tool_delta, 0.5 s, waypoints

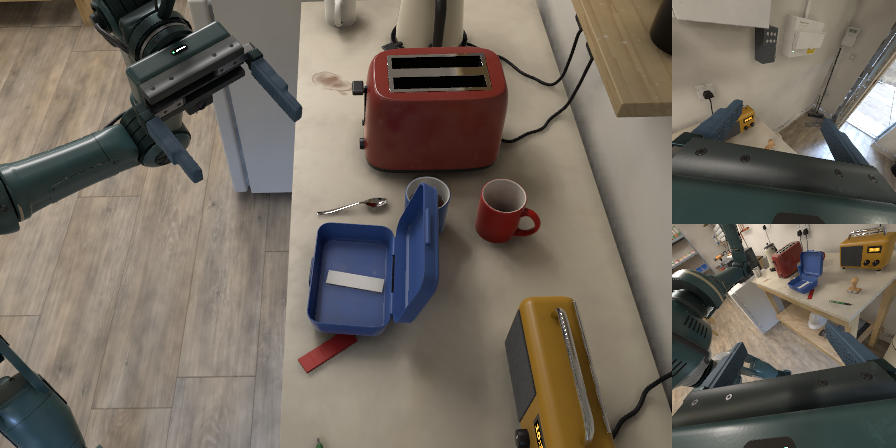R -443 643 15, 42 36 83, 85 17 -51, 110. L -105 446 445, 63 25 -74, -77 4 -64, 110. Camera 961, -2 80 60, 100 3 0

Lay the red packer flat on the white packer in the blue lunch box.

L481499503506497496489
